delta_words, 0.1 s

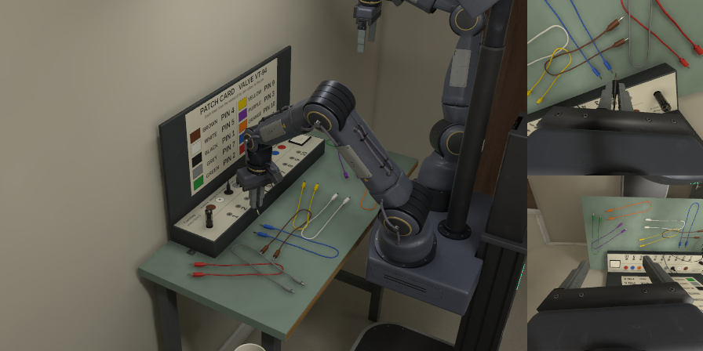R 319 646 1794, 0 100 0, -42 0 -91, 100. L -22 977 1402, -5 100 8, -86 -1 -50, 10. Base. Camera 1110, 0 53 85, 100 0 0

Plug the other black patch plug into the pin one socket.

R right 0 L left 30 up 25 away 14 tipaway 13 ccw 4 tipleft 8 close 10 B500500500
